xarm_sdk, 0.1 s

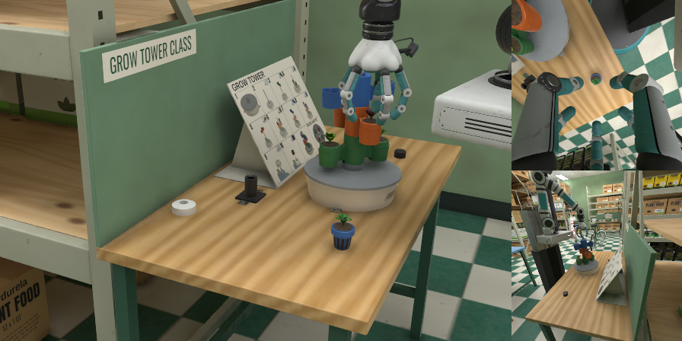R 289 224 298, 0 0 -100, -28 96 0, 76, tips 0 -46 147, 43 -14 147, 27 37 147, -27 37 147, -43 -14 147. Base. Camera -291 1341 655, 57 -73 -37, -78 -62 2
arm.set_servo_cartesian([289.3, 224.4, 298.5, 180.0, -0.1, -163.7])
arm.set_gripper_position(408)
arm.move_thumb(0.0, -45.8, 146.8)
arm.move_index(43.2, -14.3, 147.0)
arm.move_middle(27.2, 37.2, 146.7)
arm.move_ring(-27.1, 37.3, 146.8)
arm.move_little(-43.0, -14.1, 146.7)
base.move(0.0, 0.0, 0.0)

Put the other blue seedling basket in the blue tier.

arm.set_servo_cartesian([288.4, 223.9, 298.9, 179.9, -0.1, -163.7])
arm.move_thumb(0.0, -45.4, 146.8)
arm.move_index(43.3, -14.4, 146.9)
arm.move_middle(26.8, 37.3, 146.6)
arm.move_ring(-27.3, 37.6, 146.8)
arm.move_little(-42.8, -14.2, 146.8)
base.move(-11.7, 42.1, 0.1)
